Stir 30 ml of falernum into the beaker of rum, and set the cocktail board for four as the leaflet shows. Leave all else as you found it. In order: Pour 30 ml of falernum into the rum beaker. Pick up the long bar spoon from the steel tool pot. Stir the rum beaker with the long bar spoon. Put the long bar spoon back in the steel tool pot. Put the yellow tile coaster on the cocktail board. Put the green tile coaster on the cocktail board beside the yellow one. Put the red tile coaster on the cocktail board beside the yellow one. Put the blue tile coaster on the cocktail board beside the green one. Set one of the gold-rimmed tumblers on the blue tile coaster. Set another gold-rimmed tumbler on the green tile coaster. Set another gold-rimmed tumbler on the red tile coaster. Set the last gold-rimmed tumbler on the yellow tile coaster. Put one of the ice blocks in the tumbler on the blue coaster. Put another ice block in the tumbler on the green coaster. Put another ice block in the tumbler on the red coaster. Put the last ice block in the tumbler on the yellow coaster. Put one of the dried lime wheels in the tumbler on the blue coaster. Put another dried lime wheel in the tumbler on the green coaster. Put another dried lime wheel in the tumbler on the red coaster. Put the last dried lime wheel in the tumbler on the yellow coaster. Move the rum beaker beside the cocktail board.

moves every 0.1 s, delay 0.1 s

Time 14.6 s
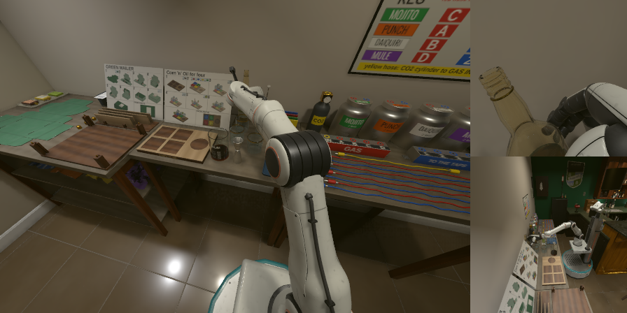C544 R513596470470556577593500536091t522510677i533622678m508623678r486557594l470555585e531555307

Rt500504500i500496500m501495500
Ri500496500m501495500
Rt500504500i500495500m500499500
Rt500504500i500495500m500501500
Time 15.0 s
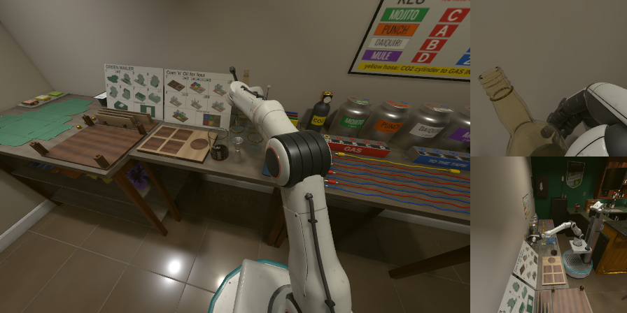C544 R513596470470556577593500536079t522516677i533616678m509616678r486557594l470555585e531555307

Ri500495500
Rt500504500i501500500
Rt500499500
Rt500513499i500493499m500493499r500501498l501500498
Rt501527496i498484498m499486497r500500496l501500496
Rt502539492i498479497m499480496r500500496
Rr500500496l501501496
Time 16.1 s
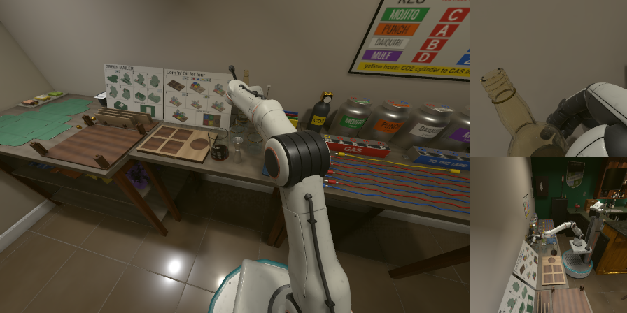C544 R513594469473557578595500533071t518521677i533612678m508615678r486557586l470556578e531555306

R500458487501512500500
R499456487501512499500t508540491r499501496l500501497
R499453487501511499500
R498450487501510500500
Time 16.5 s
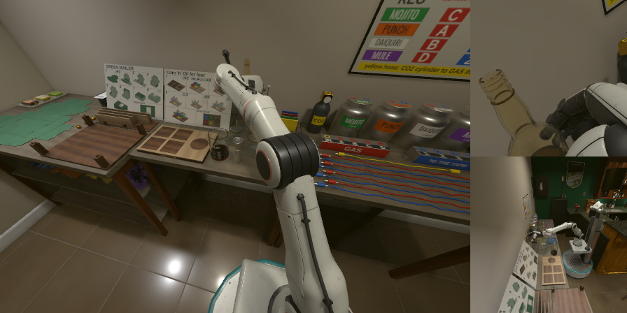C544 R514582465485557581598500518071t519521677i534612678m509615678r486558583l470558575e527557307

R493452478501507499500t508540491i498480497r500502498l500501498
R482460464500502496500
R473470453500498497500
R466481449500497502500r499502499
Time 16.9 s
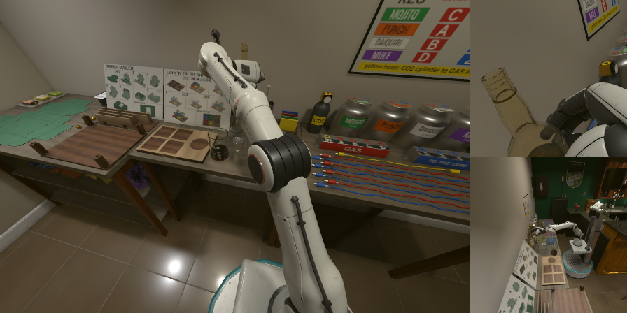C544 R510565455494558581600497509071t520521677i534612678m509615678r486560580l469559573e522557305

R463490448500498507500
R462495450500499510500
R462496450499500513500
R463497449499500515500
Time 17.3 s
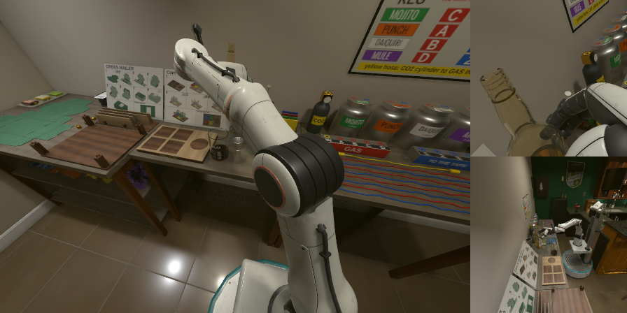C544 R492562432486557581599508511071t520521677i534612678m509614678r485561579l469559572e523545289

R464498447498500516500
R465499447497500517500
R467501446496500517500
R470503444494499516500
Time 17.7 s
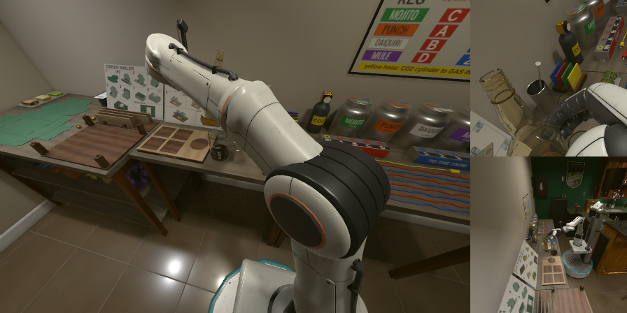C544 R476564409474554580595531510071t519521677i534612678m509615678r485561579l469559572e526540276

R473504444492498515500t509540491
R475506445491497515500
R476509451490497514500
R478510462490498514500
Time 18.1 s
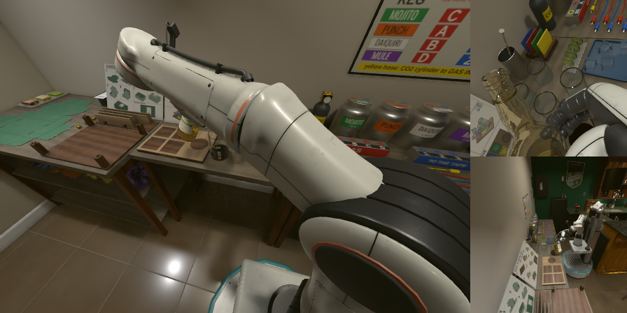C544 R463569386461556573586551507071t520522677i534612678m509615678r485561579l469559572e532536265

R481510475490498516500
R484509486491499518500
R488508493492499520500
R489509494493499520500
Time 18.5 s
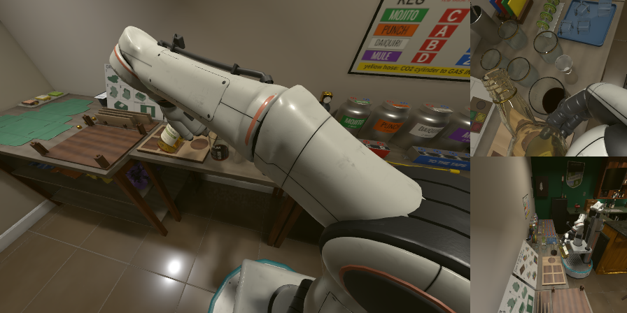C544 R455575377450556566574567500071t520522677i534612678m509615678r485561579l469559572e535535261

R492509495494499519500
R494508495495499516500t510539491i497479497m499479495
R496506496495499514500
R497506497495500513500
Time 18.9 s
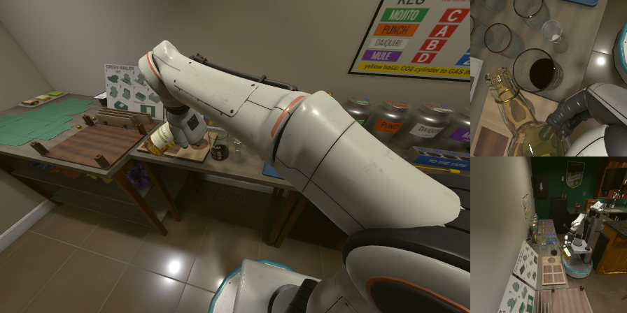C544 R449582374435547560554584493070t521522677i534613678m509615678r485561579l469559572e539534259

R498507498496500512500
R498507498496499512500
R499507498496499513500
R499507498496500513500
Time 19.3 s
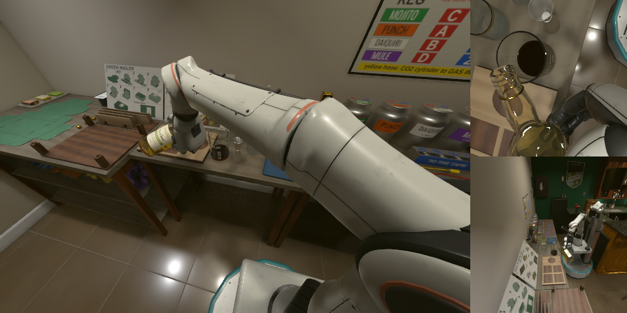C544 R447587373428540557540591487070t522523677i534613678m508615678r485561579l469559572e541534257

R499507498497500512500
R500506499497500511500t506538491i498477496
R501502499498500508500
hold
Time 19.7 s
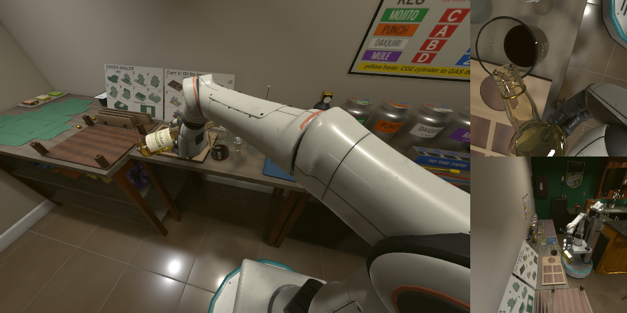C544 R445592373424533556527595482070t523523677i534614678m509615678r485561579l469559572e543533256

R501495499
Rt502540490i498475496m500477494
R501497499499499503500
hold
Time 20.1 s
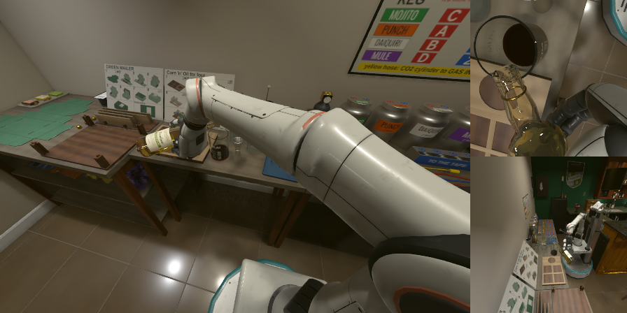C544 R445591373423532555526595482070t520523677i535613678m509616678r485561579l469559572e543533255

hold
hold
hold
hold
